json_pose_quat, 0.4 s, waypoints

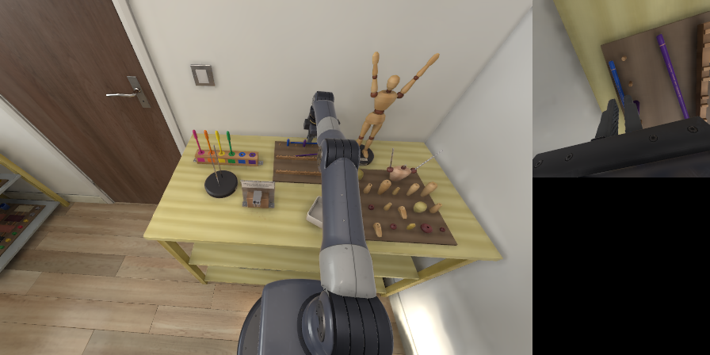R 797 3 45, 21 5 -98, -98 -3 -21, 12. Base. Head 4 50. Camera 19 159 662, 64 4 -77, 7 -100 0
{"arm": {"position": [0.797, 0.003, 0.045], "rotation": [0.092, -0.715, 0.691, -0.055], "gripper": 0.012}, "base": [0.000, 0.000, 0.000], "head": [0.070, 0.871]}

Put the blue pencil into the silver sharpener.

{"arm": {"position": [0.801, 0.003, 0.019], "rotation": [0.092, -0.715, 0.691, -0.056]}, "head": [0.070, 0.868]}
